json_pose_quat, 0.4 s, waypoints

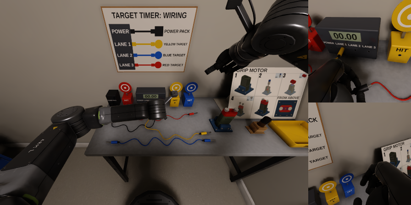R 486 -211 331, 39 39 -83, 70 -71 0, 15, tips 17 26 106, 17 68 107, 6 44 74, -10 40 66, -21 39 59. L 503 -52 46, 14 -44 -89, -84 -53 13, 2, tips 18 -34 106, 18 -57 108, 6 -45 63, -10 -42 57, -22 -41 51. Base. Head 0 38. Camera 114 -2 504, 74 0 -67, 0 -100 0
{"right": {"position": [0.486, -0.211, 0.331], "rotation": [0.112, -0.886, -0.361, -0.269], "gripper": 0.015, "thumb": [0.017, 0.026, 0.106], "index": [0.017, 0.068, 0.107], "middle": [0.006, 0.044, 0.074], "ring": [-0.010, 0.040, 0.066], "little": [-0.021, 0.039, 0.059]}, "left": {"position": [0.503, -0.052, 0.046], "rotation": [0.167, 0.858, -0.454, 0.171], "gripper": 0.002, "thumb": [0.018, -0.034, 0.106], "index": [0.018, -0.057, 0.108], "middle": [0.006, -0.045, 0.063], "ring": [-0.010, -0.042, 0.057], "little": [-0.022, -0.041, 0.051]}, "base": [0.000, 0.000, 0.000], "head": [0.000, 0.664]}

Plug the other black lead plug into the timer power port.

{"right": {"ring": [-0.010, 0.040, 0.065]}, "left": {"position": [0.511, 0.002, 0.049], "rotation": [0.159, 0.918, -0.313, 0.182], "gripper": 0.000, "thumb": [0.018, -0.039, 0.104], "index": [0.019, -0.051, 0.105], "ring": [-0.010, -0.043, 0.056], "little": [-0.021, -0.041, 0.052]}, "head": [0.001, 0.663]}
